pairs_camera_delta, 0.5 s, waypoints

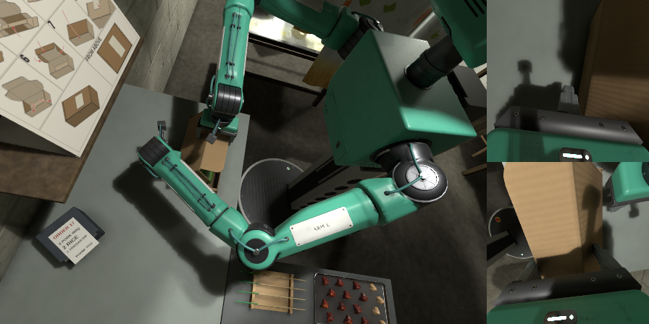R -101 -83 795, -28 40 88, -95 -23 -20, 97. L -277 -16 844, -16 5 99, 96 22 15, 0. Base. Camera 876, 23 -41 -88

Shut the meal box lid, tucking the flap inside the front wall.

R: position x=+4 y=+2 z=+2 rotation rx=+0.0 ry=+1.1 rz=+0.1 grip=+13 | L: position x=+3 y=+0 z=+1 | base forward=+0 left=+0 turn_left=+0.0
